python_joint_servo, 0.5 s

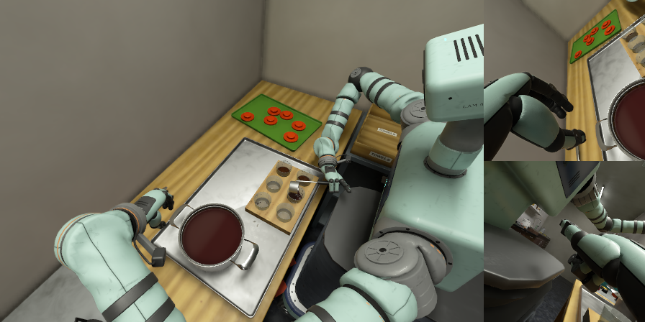R joints 76 65 -108 130 -4 37 44, 206 -52 83, -44 56 -70, -13 73 67, 0, tips 54 80 67, 19 38 47, 4 38 45. L joints 59 83 -21 83 153 -98 -19, 521 358 308, 11 -14 -98, -37 91 -17, 27, tips 12 -19 105, 17 -58 105, 4 -59 105. Torso joints 202. Base. Camera 238 466 772, 36 -54 -76, -84 -54 -2
right.servo_j([1.321, 1.134, -1.885, 2.262, -0.073, 0.644, 0.769])
right.gripper.move(0.000)
right.move_thumb(0.054, 0.080, 0.067)
right.move_index(0.019, 0.038, 0.047)
right.move_middle(0.004, 0.038, 0.045)
left.servo_j([1.027, 1.448, -0.375, 1.454, 2.662, -1.715, -0.339])
left.gripper.move(0.027)
left.move_thumb(0.012, -0.019, 0.105)
left.move_index(0.017, -0.058, 0.105)
left.move_middle(0.004, -0.059, 0.105)
torso.move(0.202)
base.move(0.000, 0.000, 0.000)

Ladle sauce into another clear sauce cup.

right.servo_j([1.296, 1.135, -1.874, 2.261, -0.091, 0.624, 0.728])
right.move_index(0.019, 0.040, 0.047)
right.move_middle(0.004, 0.039, 0.044)
left.gripper.move(0.026)
left.move_thumb(0.012, -0.020, 0.105)
